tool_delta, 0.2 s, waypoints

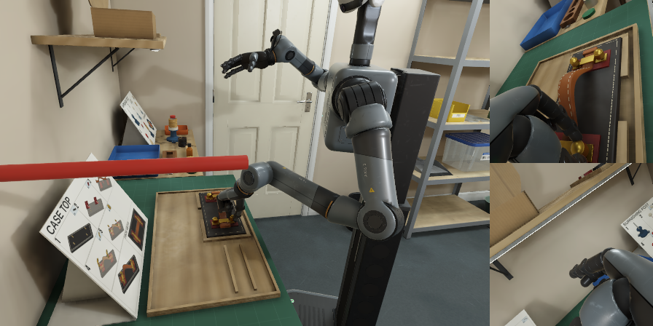R -24 110 1179, -50 40 -77, -82 5 57, 96, tips 17 -13 122, 29 106 123, 6 107 125, -18 107 121. L -20 569 891, 0 100 0, 78 0 -63, 5, tips 17 -31 124, 25 -60 125, 6 -45 63, -14 -43 56. Base. Camera 1440, 2 38 92, 100 -5 0

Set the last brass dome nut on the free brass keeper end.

L500500503500500500495t502489497i499512496m500500500r500500500 B500500500
